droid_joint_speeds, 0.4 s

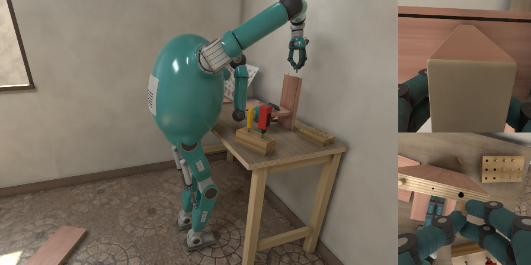R joints 128 47 -109 79 120 -82 126, 526 -141 1118, 8 -11 -99, 20 -97 12, 0, tips 0 -7 144, 12 9 147, -12 1 143. L joints 102 -18 -141 82 -154 100 -21, 470 -100 862, 100 -10 0, 0 1 -100, 11, tips 0 14 144, 12 -14 146, -12 -14 145. Torso joints 485. Base. Camera -434 -1179 1325, 34 85 -41, 93 -37 1

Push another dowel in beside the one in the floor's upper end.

[-0.02, -0.01, -0.05, 0.00, 0.03, 0.09, -0.03, 1.00, 0.000, 0.000, 0.000, 0.000, 0.000, 0.000, 0.000, 0.000, 0.000, 0.02, 0.01, 0.01, 0.02, 0.00, 0.01, 0.00, 1.00, 0.000, 0.000, 0.000, 0.000, 0.000, 0.000, 0.000, 0.000, 0.000, -0.003, 0.000, 0.000, 0.000]
